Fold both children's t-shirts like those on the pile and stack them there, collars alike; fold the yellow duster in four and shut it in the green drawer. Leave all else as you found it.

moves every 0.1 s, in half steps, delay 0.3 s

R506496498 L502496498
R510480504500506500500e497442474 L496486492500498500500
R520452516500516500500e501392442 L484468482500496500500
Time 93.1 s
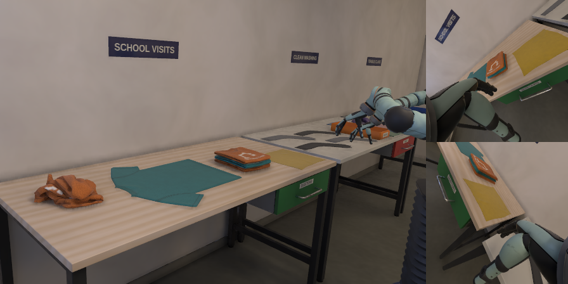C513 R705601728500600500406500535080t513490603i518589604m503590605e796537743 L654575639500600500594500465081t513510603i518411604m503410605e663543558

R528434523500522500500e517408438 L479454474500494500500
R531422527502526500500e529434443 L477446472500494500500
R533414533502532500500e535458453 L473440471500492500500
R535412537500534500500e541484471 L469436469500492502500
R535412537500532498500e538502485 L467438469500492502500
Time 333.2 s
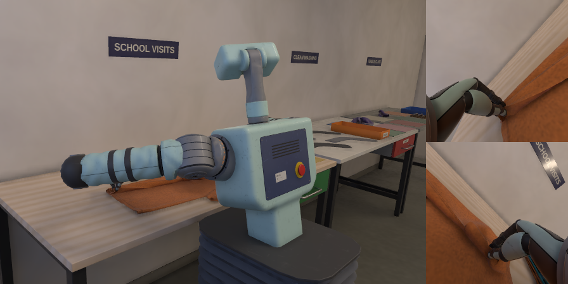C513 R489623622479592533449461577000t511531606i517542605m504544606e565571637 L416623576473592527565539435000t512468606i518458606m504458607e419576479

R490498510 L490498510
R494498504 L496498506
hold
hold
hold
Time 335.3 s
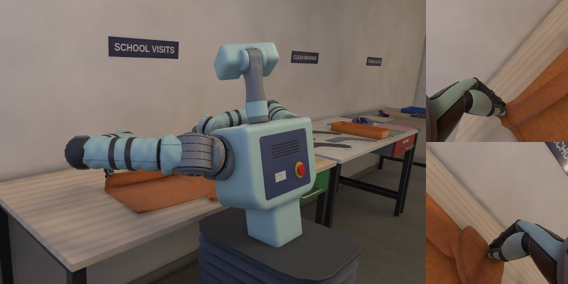C513 R473603640482597518432475569000t511531606i517542605m504544606e568553638 L407612585485598515569521431000t512468606i518458606m504458607e418566488

R477498526496494498500 L488494510496500496500
R488496516 L494494506
hold
hold
hold
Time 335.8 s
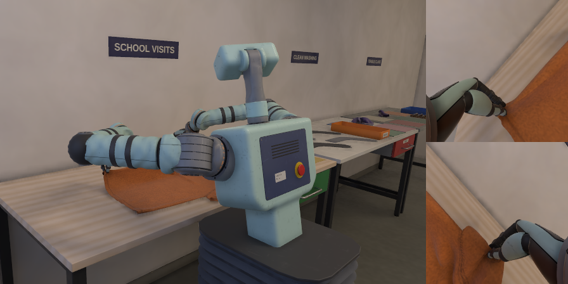C513 R466603647485598513428480566000t511531606i517542605m504544606e564551637 L403611589489599510570515430000t512468606i518458606m504458607e418564492

hold
hold
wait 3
R516502480504506502500 L506504490506500506500
R533506465508510506500 L512510482512500512500
R537506459510512508500 L516510480514500512500
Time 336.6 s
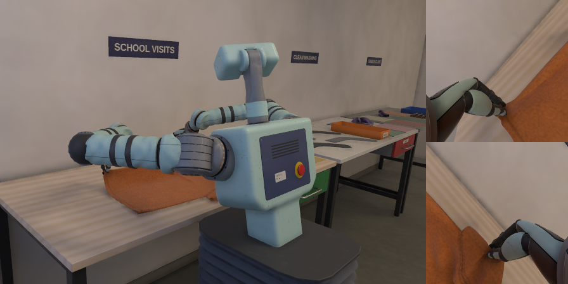C513 R466602647485598513428480566000t511531606i517542605m504544606e563552637 L404611589489599510570515430000t512468606i518458606m504458607e419564493

R537508459510512508500 L516510482514500512500
R531514467508510508500 L516512484512500510500e500516484
R523522472506510506500 L514514484508500508500e500512488
R521526472506510504500 L512514486508500508500
R523526472506508504500 L514514486508500508500
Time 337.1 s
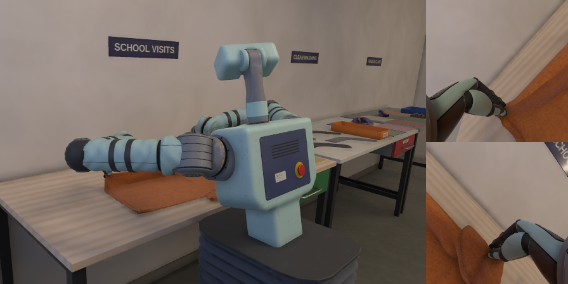C513 R474605639480595522436470571000t511531606i517542605m504544606e567554638 L407614585479595521568530433000t512468606i518458606m504458607e418568486

R523524474508508504500 L514512484508500506500
R523524474508508504500 L514512484506500506500
R518522478504506504500 L512512488504500506500
R514524484502506502500e488518498 L510510492
R512526486 L508510492502500502500
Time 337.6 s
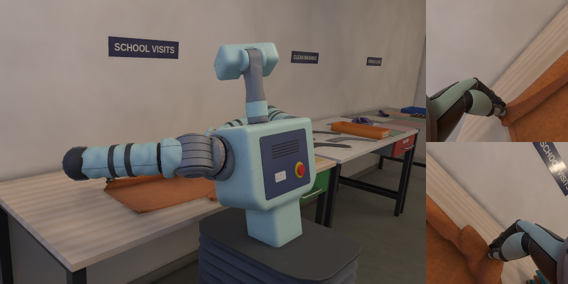C513 R479612633478593529443463573000t511531606i517542605m504544606e566560638 L409618582473592528566539435000t512468606i518458606m504458607e418572483

R510524486502504500500 L508510492
R512524486502504500500 L508512492502500502500
R512522488502504500500 L508510492
R508512492 L506504494
hold
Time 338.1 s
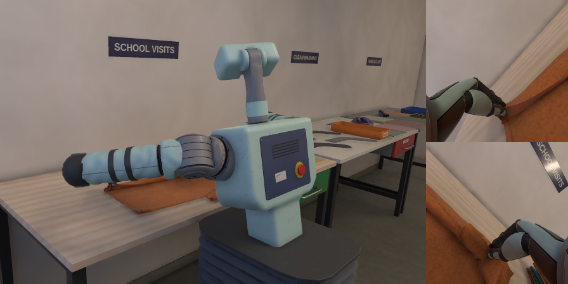C513 R483620628477592533448460575000t511531606i517542605m504544606e564567637 L412622580470590530564543436000t512468606i518458606m504458607e419577481

hold
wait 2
R502498496498500500500t503520493i500489496m499494497 L504498498t503478492i499513494m500506496
R504498496t503509496i500499499m499501498 L504498496498500498500t502490497i500502499m500498498
R506498496498502500500t502496499i500509500m499509499 L504498496t501504499i501491500m500489500
R506500494496502498500t502492499i499511500m500511500 L506498496498500498500t502509498i502488499m500487499
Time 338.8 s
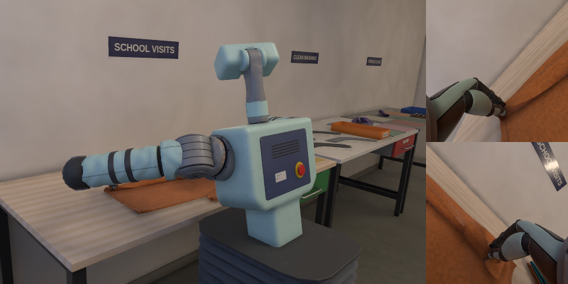C513 R484622627478591534449459576000t511531606i517542605m504544606e563569637 L413623579469590530564543436000t512468606i518458606m504458607e419578480

R504500494496500498500t502490499i499514499m501511500 L506498496496500496500t501511498i501487499m500489499
R504498494t501493500m500505500 L506498494496500496500t500508499i500492500m500495499
R510500490494500498500t500497500i500505500 L510498492494500494500t500503500i500497500
R514500486490500494500 L514498488492500492500
R514500484490500494500i500499500 L514498486492500492500i500501500
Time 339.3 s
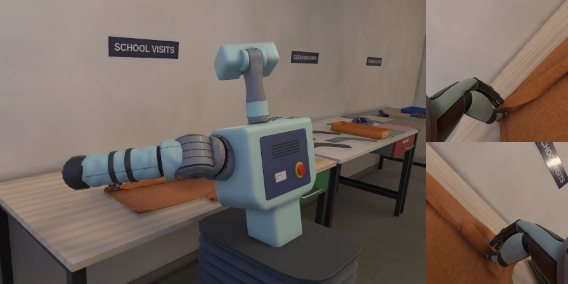C513 R485623626479593531449462577014t513526605i518551605m503554605e564569637 L414624578472592528565540435015t513474605i518447605m503445605e419577480

R514500484492500494500i500499500 L514498486492500492500e498484502
R514500484492500494500 L514498488490500492500
R514500484490500494500 L514500486490500492500
R514500484492500496500 L514498486492500492500
R514498482494500496500e498492502 L516498486494500494500
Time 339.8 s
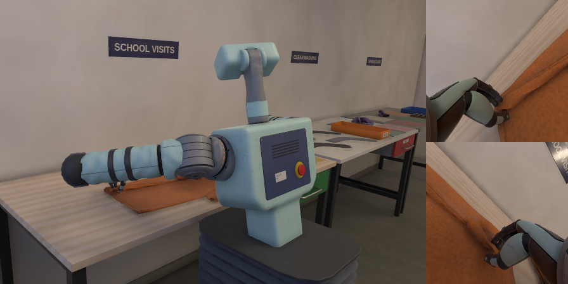C513 R489624622484596524447471580021t513523605i518556605m503556605e565568637 L417625575479595521568530433020t513477605i518444605m504444605e418574480

R514498482494500496500 L518498484496500496500
R514498482494500496500 L516498482496500496500
R516498482494500496500 L516498484496500494500
R516500482496500496500 L516500484494500496500
R516500482496500496500 L518500484494500496500
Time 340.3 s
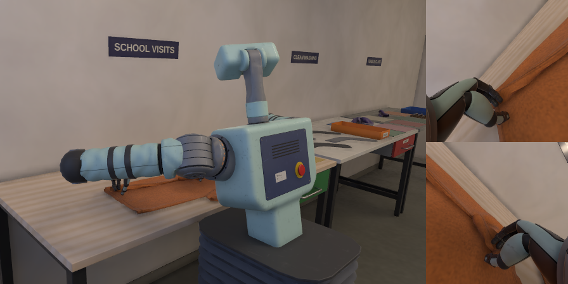C513 R493625617488598517446479582021t513523605i518556605m503556605e566566638 L422625571485598515569522431020t513477605i518444605m504444605e418572478

R514498482494500496500 L516496484496500496500
R514488484494500496500 L516488484496500496500
R516478484494500496500 L516478484494500494500
R516474482494500498500 L516474484494500494500
R516476484496500498500 L516476484496500496500
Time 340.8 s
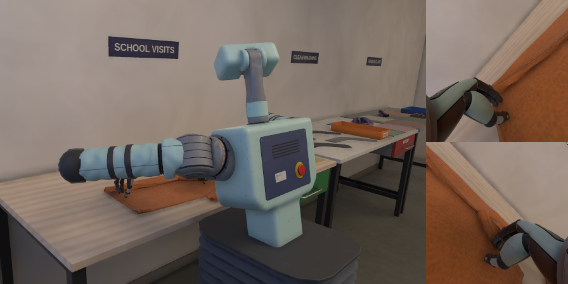C513 R497625613492599512445485582021t513523605i518556605m503556605e566566638 L426625566489599511570516430020t513477605i518444605m504444605e418571477

R510484490 L510484490
R504492496498500498500
hold
hold
R508462516496494496500t500497500i500503500m500503500 L500462488496500498500t500503500i500497500m500498500
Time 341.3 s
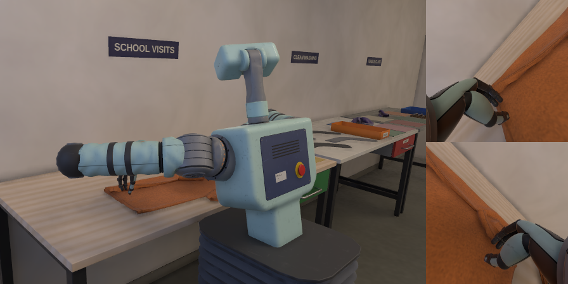C513 R500620609494599509445489583021t513523605i518556605m503556605e567562638 L430621563493599508570511430020t513477605i518444605m504444605e417567476

R515428532492486494500i500504500m500504500 L496426476494500494500
R519416536492482494500t500497500 L499414472494500494500
R519416538492482492500 L497414472494500494500e505438472
R517418538490484492500 L495414472492500494500e508438476
R513424536490484492500 L494420476492500494500
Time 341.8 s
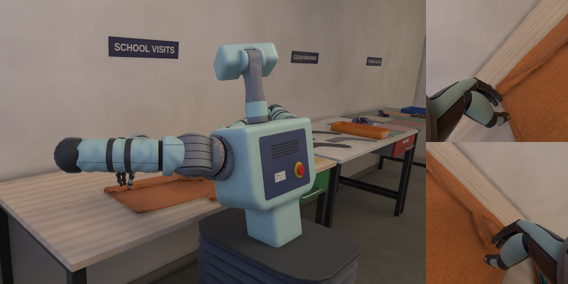C513 R502610614497600504439495579026t513520605i518559605m503559605e579552638 L429611560495600505571507430024t513479605i518442605m504442605e418558471

R510452522 L498450486
R504482506 L500482494498500498500
R500496500500500500500
R500498498
R498500498500502500500
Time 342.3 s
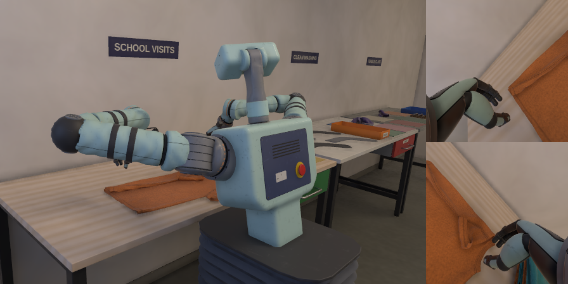C513 R506593622503600497430504571028t513519605i518560605m503560605e591543634 L428593554500600500571500429026t513480605i518441605m504442605e419548466

R480520500496514496500
R458540503490526494500
R446548505488530494500
R446550505490532494500
R448550505490532494500
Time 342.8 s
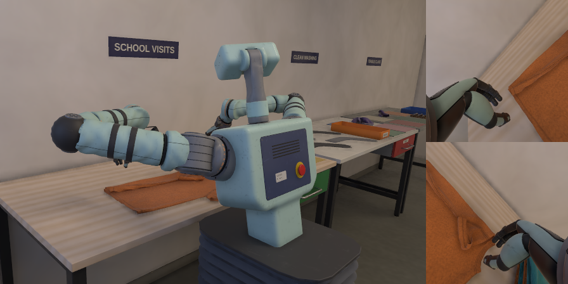C513 R504595622504600495433506574028t513519605i518560605m503560605e587544635 L428593554500600500571500429026t513480605i518441605m504442605e419548466

R448548503490532494500
R448548503490532496500
R452548503490528496500
R472540499494518498500
R492532496
